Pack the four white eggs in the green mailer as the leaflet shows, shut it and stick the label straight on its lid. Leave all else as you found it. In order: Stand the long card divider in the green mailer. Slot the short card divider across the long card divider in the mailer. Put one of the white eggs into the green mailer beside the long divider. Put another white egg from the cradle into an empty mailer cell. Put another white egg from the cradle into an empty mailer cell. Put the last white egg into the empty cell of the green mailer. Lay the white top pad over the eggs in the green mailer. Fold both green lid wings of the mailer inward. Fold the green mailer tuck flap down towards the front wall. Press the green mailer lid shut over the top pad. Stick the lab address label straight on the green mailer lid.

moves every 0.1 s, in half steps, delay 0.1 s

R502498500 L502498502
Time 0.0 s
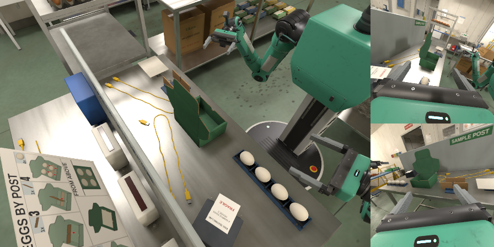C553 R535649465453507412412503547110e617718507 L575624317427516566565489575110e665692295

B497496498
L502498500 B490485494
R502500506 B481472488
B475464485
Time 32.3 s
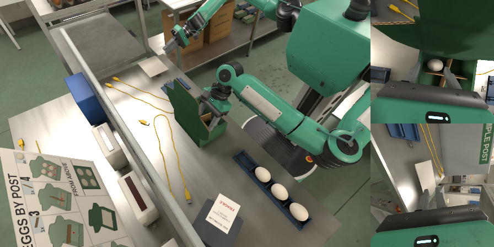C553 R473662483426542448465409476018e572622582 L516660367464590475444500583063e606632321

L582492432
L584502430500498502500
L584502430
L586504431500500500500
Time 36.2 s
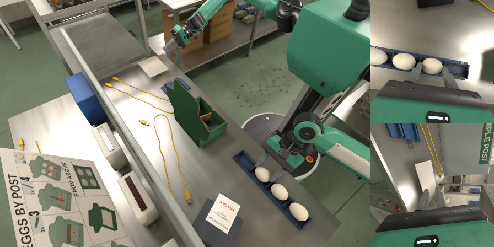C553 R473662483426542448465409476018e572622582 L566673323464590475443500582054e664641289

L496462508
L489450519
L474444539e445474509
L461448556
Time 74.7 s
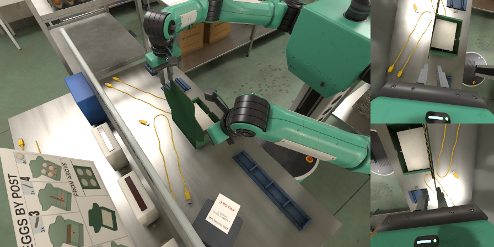C553 R482634396500600500418500443022e524604476 L520636340476590536583499555021e622614307

R532504510491502512500
R557508519487502519500
R577510522483502527500
R581518514480504529500
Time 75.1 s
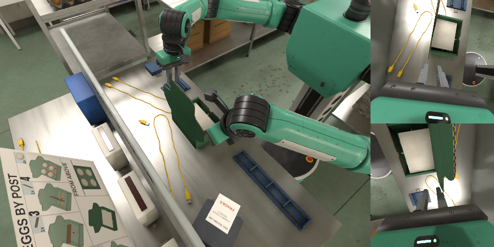C553 R490636399489599493418487444022e523606485 L520636340477590537583499555021e622614307

R574526500481504527500
R552540471483502525500
R529554444487500521500
R514564425489500517500
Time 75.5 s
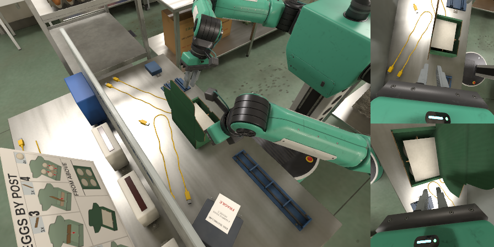C553 R503643396470593480422464449022e521610498 L520636340476590536583499555021e622614307

R508566420489500515500
R506562432489500515500
R507556446491500512500
R506548468496500508500
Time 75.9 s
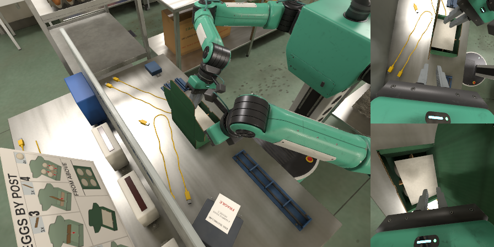C553 R504657381460588474427452452022e521617489 L520636340477590537583499555021e622614307

R505542484
R502528494
R504518498
R502508500
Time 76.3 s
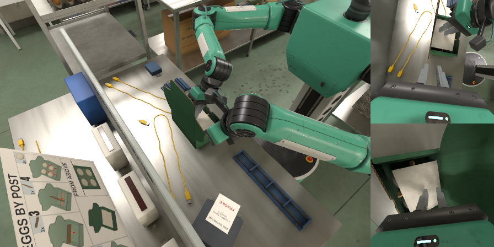C553 R505665377458587473428450452022e521622485 L520636340476590536583499555021e622614307

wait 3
R502498502
R502500502
hold
R502502502
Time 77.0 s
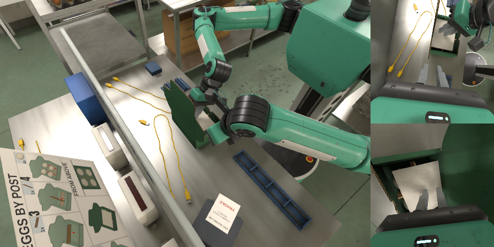C553 R505666377458587473428450452022e521622485 L520636340476590536583499555021e622614307

hold
R502502502
R502498502
hold
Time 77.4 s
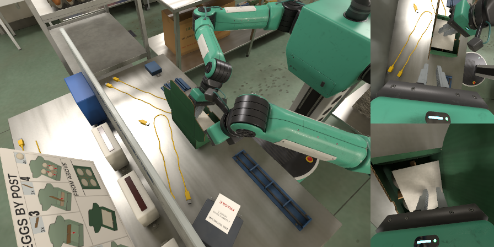C553 R505666377458587473428450452022e521623485 L520636340476590536583499555021e622614307

hold
hold
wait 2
R502498498
R504498496
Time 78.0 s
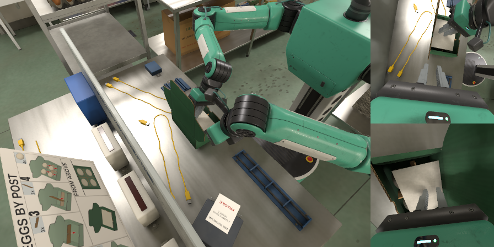C553 R505666377458587473428450452022e521623485 L520636340476590536583499555021e622614307

R506498494
hold
R504498498
R502498500
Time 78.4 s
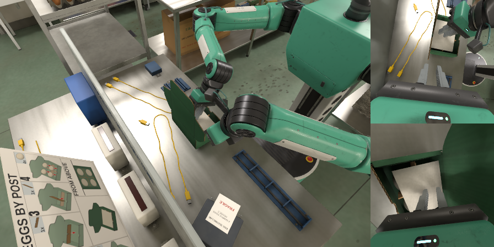C553 R506666376458587473428450452022e521623484 L520636340476590537583499555021e622614307

hold
hold
hold
R500498502
R500498504
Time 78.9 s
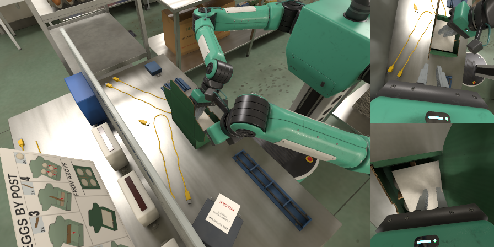C553 R506666376458587473428450452022e521623484 L520636340476590536583499555021e622614307

R500498506
hold
hold
hold
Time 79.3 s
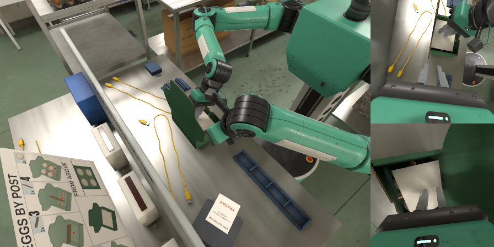C553 R505666377458587473428450452022e521623484 L520636340476590536583499555021e622614307

R502492502
R502482502
R506462508
R509446519500500498500
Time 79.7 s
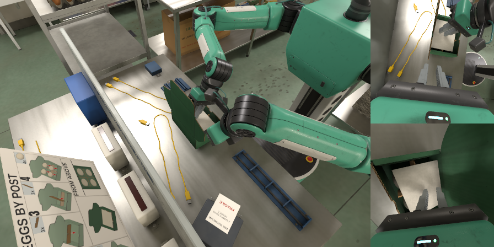C553 R505664377458587473428450452022e521622484 L520636340477590536583499555021e622614307

R508434540502500492500
R501428560507500488500
R492428576509500484500
R488432581511500483500
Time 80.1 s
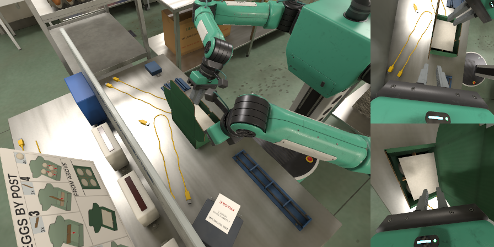C553 R506650386463590476425456451022e521616490 L520636340476590537583499555021e622614307

R478440575513500481500
R465446558513500479500
R444462527515500475500
R428474500517500473500
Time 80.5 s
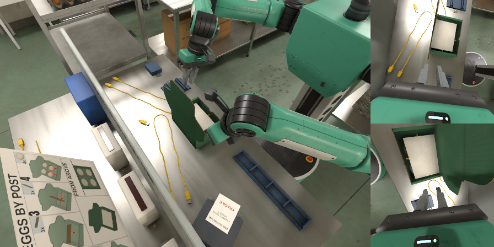C553 R499638400477596484420472448022e522610498 L520636340476590536583499555021e622614307

R419486482519500473500
R419488478517500475500
R437490485513500481500
R460492492509500488500
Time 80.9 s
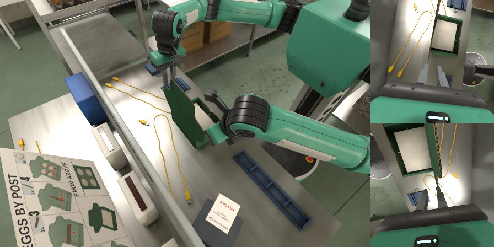C553 R482635397497600496416495445022e523606482 L520636340477590536583499555021e622614307

R482496497
hold
hold
hold
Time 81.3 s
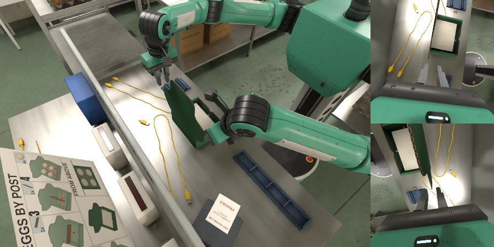C553 R478634396500600499416500445022e525605474 L520636340476590536583499555021e622614307

hold
hold
R502500500
hold
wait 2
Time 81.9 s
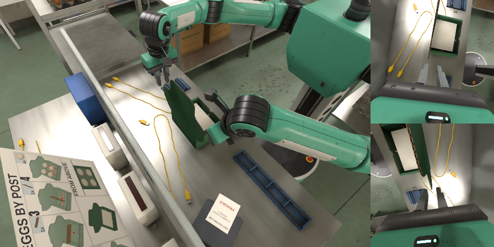C553 R478635396500600499416500445022e525605473 L520636340476590536583499555021e622614307

R504498502 L498500500
R506500502 L492500498
R506506500500498500500 L488506497
R506514500 L484512499
R506524502 L486522505
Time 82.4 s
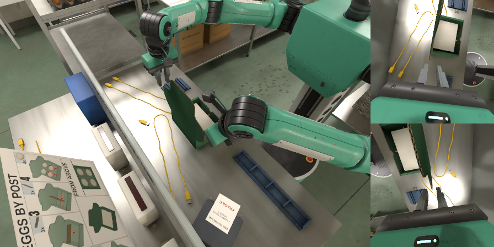C553 R479635396500600499416500445022e525605474 L519637339477590537583499555021e621614308

R504532502 L489528509
R502538502 L491534516500500502500
R502538502 L493534516
R502532502502500500500 L495528514
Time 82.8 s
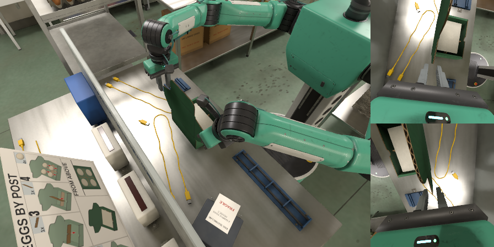C553 R479642395500600499417500445022e524609475 L515643341476590537583499555021e619617309

R502520500 L497518510
R504508500500500500500
L502500502
hold
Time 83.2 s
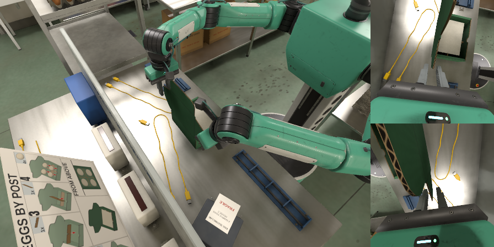C553 R479647396500600500417500445022e523611476 L514647343476590537583500555021e618619309

R504498500500500500496 L502498502500500500496
hold
R502498500500500500496 L502498500500500500496
R502498502500500500496
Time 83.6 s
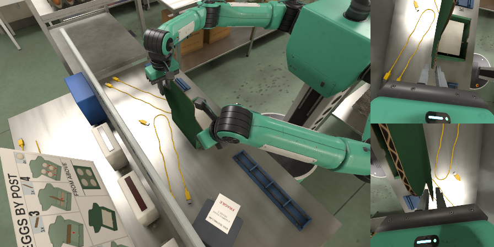C553 R479647395500600500417500445018e523611476 L514647343476590537583500555017e618619309

L502498500500500500497
R504498502500500500496
L504498502500500500497
R502498500500500500497
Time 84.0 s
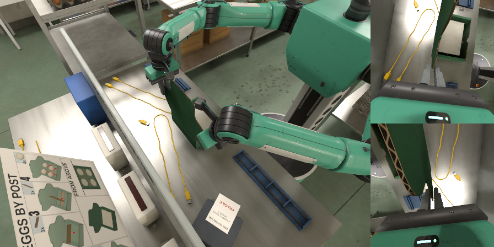C553 R479647396500600500417500445010e523611476 L514647343476590537583500555010e618619309

L502498500500500500497
R502498502500500500497 L502498500
hold
hold
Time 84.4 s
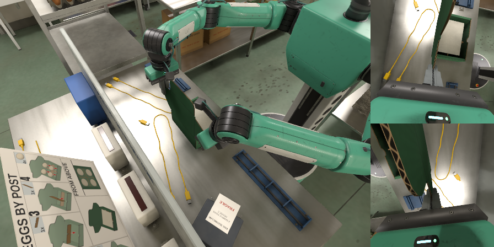C553 R479647395500600500417500445003e523611476 L514647343476590537583500555002e618619309

R502498502500500500506
L502498500500500500506
hold
hold
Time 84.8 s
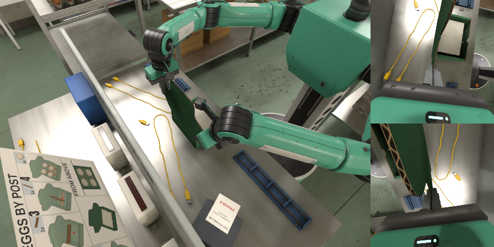C553 R479647395500600500417500445002e523611476 L514647343476590537583500555002e618619309

hold
hold
R506498504500508502500 L506498504500492500500
R510496505500518502500 L510498507500482500500
R514496507500532500500 L515498513500468500500
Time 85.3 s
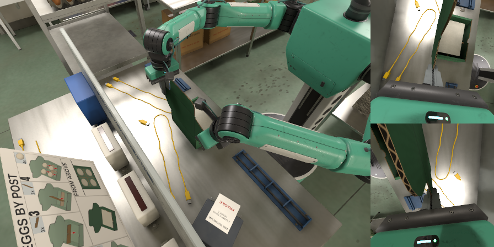C553 R480647396500600500415500448003e523611476 L515647343475590536581500559002e619619309

R518496509500544500500 L517498517500456500500
R522496509500552500500 L519498521500448500500
R524496507500554500500 L517498523500446500500
R526498505498556502500 L517498525498444500500
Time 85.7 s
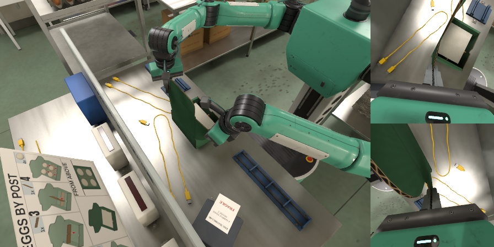C553 R483647397500600500403500478003e522612480 L518647346464590525558500582002e624618305

R526498501498558502500 L515500527498444502500
R528500502496556504500 L514502529498444506500
R530500500492556508500 L512504529498444508500
R530504500489556509500 L512506531495444512500
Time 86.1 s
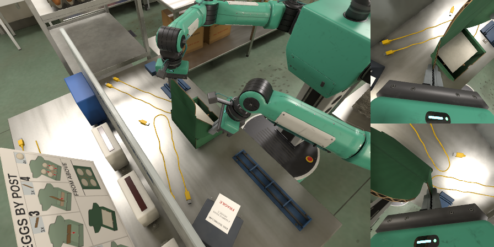C553 R488648398496600498402497518003e522612484 L520648351454588507521503598002e627614303

R530504500487556509500 L510508533495444514500
R530506498483556511500 L508510532495444518500
R530508496481556511500 L506512532497444520500
R530510496479556511500 L504514532497444524500
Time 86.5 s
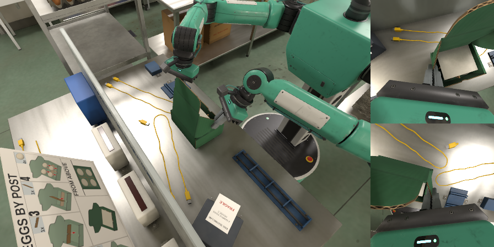C553 R494649397486599491417493556003e521614491 L522649358445582484480506598002e624610306

R528510494477554513500 L504516530497446526500
R524512495475544515500 L505518524496456528500e460506534
R522514499475534517500 L507518518494466528500
R518516503477520519500 L509520513490480528500
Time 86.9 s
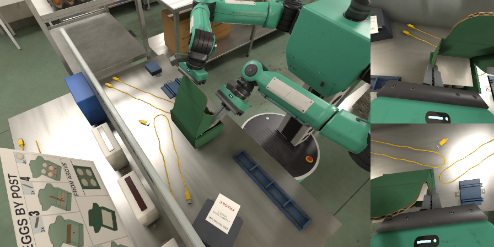C553 R499652396471594481442499581003e521617497 L522652364439569462448501585003e616611312

R514518505481510523500e502512536 L512522509487490525506
R512518507483504525500e502512532 L510522505485496525500
R512518507483500525500 L510522503483498523500
R510520507485500523500 L510522503485498523500
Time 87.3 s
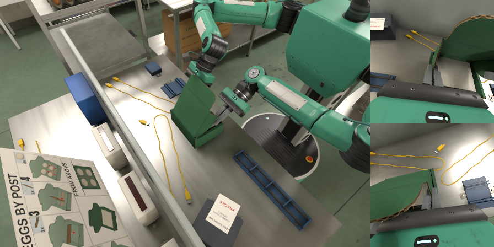C553 R502656397454584470447502585003e521620505 L524657366429552452443498582003e613614315

R508520506485500523500 L510524503485498521500
R506514504487502517500 L508518500489498517500e489510509
R504508504493502510500 L506512498493498510500e491492510
R504504502498500504500 L504504498496498504500
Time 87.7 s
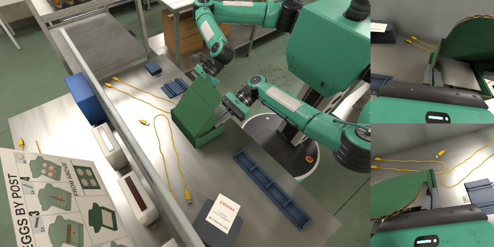C553 R503660398443573462446502584003e522624510 L525661367422535448443497582003e611617316

hold
L504500496
hold
R500498500500502498512
hold
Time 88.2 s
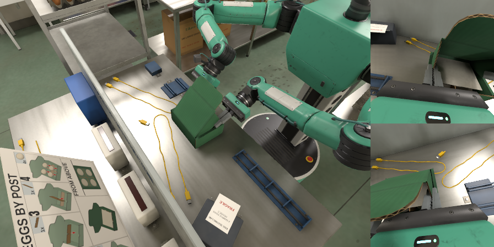C553 R504660398442571461446502584003e522625511 L525661367422534447443497582003e610616317

hold
L502500498
R504496500
R508492504
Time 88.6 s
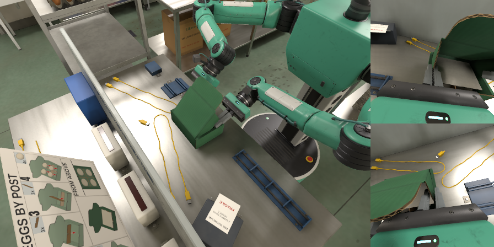C553 R503660398442572461447503585015e522625511 L525661367422534447443498582002e610616317

R514484509502498502500
R521470515
R525458523502498502500
R516454531
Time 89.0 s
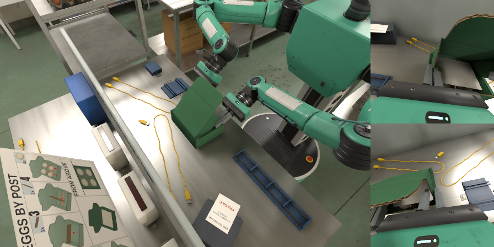C553 R506656401442572461446502584015e522624512 L525661367422534447443498582002e610616317

R502454536502498500500
R488452533506490496500
R483452523512476495500
R486450507520460495500e507466516
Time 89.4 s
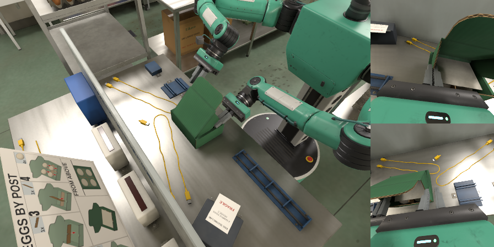C553 R506646408445574461441499581015e524620519 L525661367422534447443498582002e610616317

R492450496528448494500
R495450490532442494500
R497452490532438494500
R499452490534438494500
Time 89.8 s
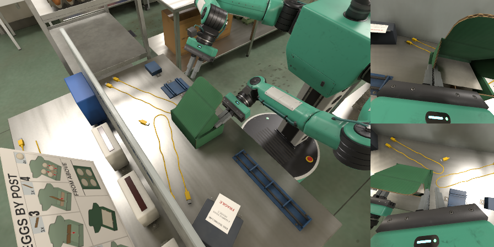C553 R503637407464584460416489552015e525612520 L525661367422534447443498582002e610616317

R503454484534438494540
R512464469532438496540
R521474453532436496540
R531486438534438494540
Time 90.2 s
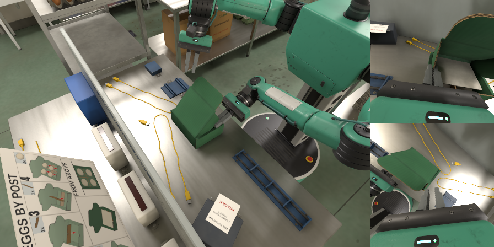C553 R504628403484594470401485507015e523606509 L525661367422534447443498582002e610616317

R536492428534438494540
R538494426534438496538
R536494432530444496500e521472379
R529496447522458497500e523468407
